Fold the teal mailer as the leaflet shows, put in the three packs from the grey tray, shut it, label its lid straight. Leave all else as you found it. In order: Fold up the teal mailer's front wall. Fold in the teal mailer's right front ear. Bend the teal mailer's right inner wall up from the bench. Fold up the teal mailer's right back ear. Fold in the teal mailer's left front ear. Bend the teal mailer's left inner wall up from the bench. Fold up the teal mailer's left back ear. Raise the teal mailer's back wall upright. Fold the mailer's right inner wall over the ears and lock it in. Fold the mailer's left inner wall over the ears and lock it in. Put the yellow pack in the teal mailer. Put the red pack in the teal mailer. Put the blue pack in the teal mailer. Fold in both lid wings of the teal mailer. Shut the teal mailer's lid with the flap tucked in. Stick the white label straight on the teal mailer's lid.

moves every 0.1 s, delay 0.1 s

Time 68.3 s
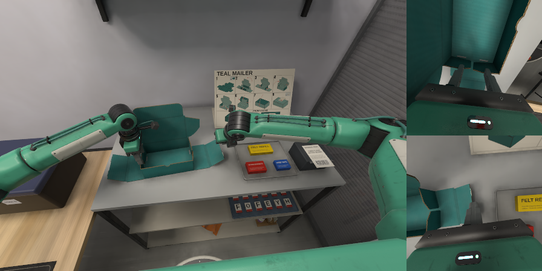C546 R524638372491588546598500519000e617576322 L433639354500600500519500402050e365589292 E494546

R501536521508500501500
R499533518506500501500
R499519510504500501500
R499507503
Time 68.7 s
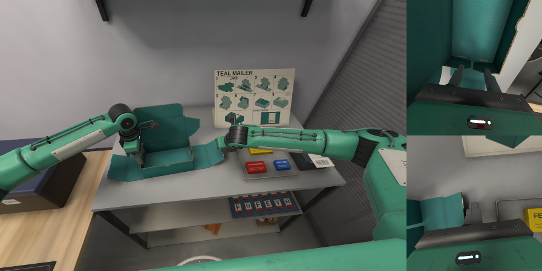C546 R525653380490583554598500519000e617585320 L433639354500600500519500402050e365589291 E494546

hold
hold
R493500500
R487500501e488500508
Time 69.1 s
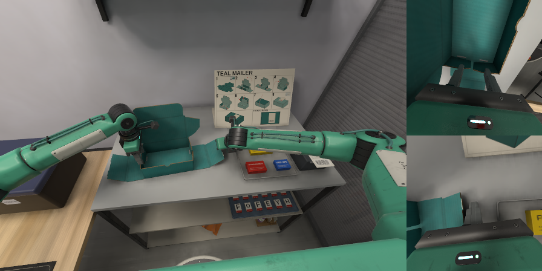C546 R525653381489583555598500519000e616586320 L433639354500600500519500402050e365589292 E494546

R485493499
R486484498
R481478496
R477475495
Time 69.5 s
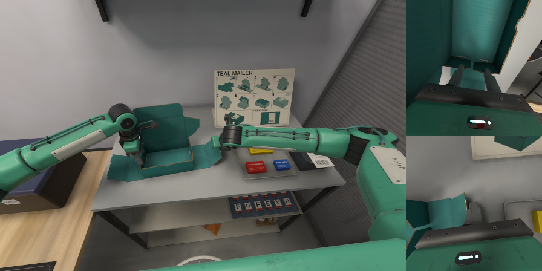C546 R519649380489583555598500519000e612586322 L433639354500600500520500402050e365589292 E494546

R474477494
R472478494499500500510e478492514
R471481494499500500509e476492514
R471482494500500501519
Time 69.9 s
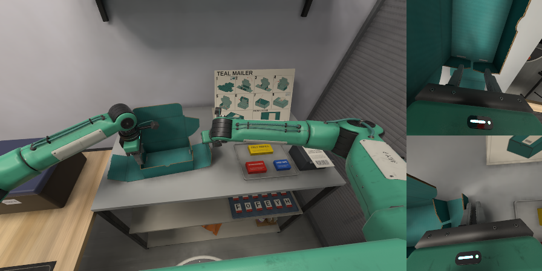C546 R508640378489583554598500519010e605583327 L433639354500600499519499402050e365589292 E494546

R473484494499500505500
R474486495498500510538
R473492495497500513500
R474498495497500515525
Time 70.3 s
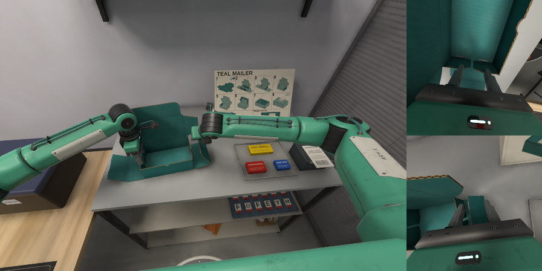C546 R496633376482583553598509519051e598583331 L434639354500600499519499402049e365589292 E494546

R477504495498500515500e500514496
R480509495498500514507
R484511497498500512500
R487512497498500509479
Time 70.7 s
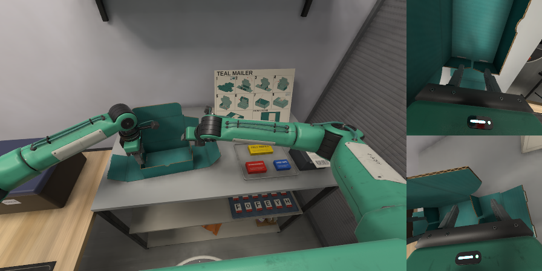C546 R486636374465579550594530518078e597588329 L434639354500600500519500402049e365589292 E494546

R486508496
R483505496500500500480
R487508497502500493500
R496513499503500487488
